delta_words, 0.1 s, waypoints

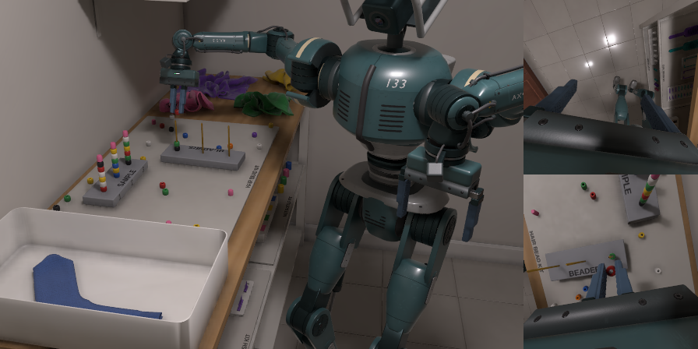R -255 638 1679, -8 93 -37, -98 -1 20, 16. L 302 528 857, 0 100 0, -77 0 64, 110. Base. Camera 805, 0 46 89, 100 -1 0

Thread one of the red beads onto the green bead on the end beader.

R left 4 down 4 near 20 close 9 B500500500
